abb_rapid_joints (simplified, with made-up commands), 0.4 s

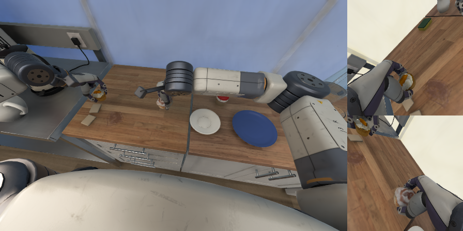R joints 84 12 -83 114 -128 84 -110, 442 109 116, 0 0 -100, 85 52 0, 39, tips 15 18 124, 24 72 125, 6 72 125, -10 41 63, -21 39 58. L joints 81 100 -81 124 81 -54 18, 431 414 117, 0 0 -100, -98 18 0, 38, tips 15 -19 124, 24 -73 126, 7 -70 125, -10 -41 61, -22 -41 55. Torso joints 674. Base. Camera 120 12 504, 56 10 -83, 17 -98 0
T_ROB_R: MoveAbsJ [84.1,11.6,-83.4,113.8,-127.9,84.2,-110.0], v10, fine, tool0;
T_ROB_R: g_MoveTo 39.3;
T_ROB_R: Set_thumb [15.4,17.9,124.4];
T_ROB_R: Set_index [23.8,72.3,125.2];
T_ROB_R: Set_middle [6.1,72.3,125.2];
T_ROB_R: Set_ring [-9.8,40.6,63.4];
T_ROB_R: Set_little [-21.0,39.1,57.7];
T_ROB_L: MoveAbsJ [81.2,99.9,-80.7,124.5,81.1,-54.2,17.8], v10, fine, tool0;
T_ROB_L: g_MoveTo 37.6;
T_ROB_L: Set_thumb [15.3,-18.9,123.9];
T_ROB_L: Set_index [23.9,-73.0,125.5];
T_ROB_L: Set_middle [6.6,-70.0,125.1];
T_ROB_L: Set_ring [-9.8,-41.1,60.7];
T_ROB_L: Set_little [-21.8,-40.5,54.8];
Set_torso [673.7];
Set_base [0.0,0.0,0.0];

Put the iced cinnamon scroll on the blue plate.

T_ROB_R: MoveAbsJ [84.1,11.6,-83.6,113.8,-128.0,84.1,-109.9], v150, fine, tool0;
T_ROB_R: g_MoveTo 35.6;
T_ROB_R: Set_thumb [15.3,19.4,124.3];
T_ROB_R: Set_index [23.8,70.2,125.2];
T_ROB_R: Set_middle [6.1,70.3,125.2];
T_ROB_R: Set_ring [-10.0,40.9,64.0];
T_ROB_R: Set_little [-20.6,39.1,57.7];
T_ROB_L: MoveAbsJ [80.6,99.8,-80.4,124.4,80.9,-53.8,17.9], v150, fine, tool0;
T_ROB_L: g_MoveTo 22.8;
T_ROB_L: Set_thumb [14.6,-23.7,124.1];
T_ROB_L: Set_index [23.1,-70.6,125.5];
T_ROB_L: Set_middle [6.6,-68.0,125.1];
T_ROB_L: Set_ring [-10.0,-40.4,61.1];
T_ROB_L: Set_little [-21.3,-40.0,55.2];
Set_torso [713.8];
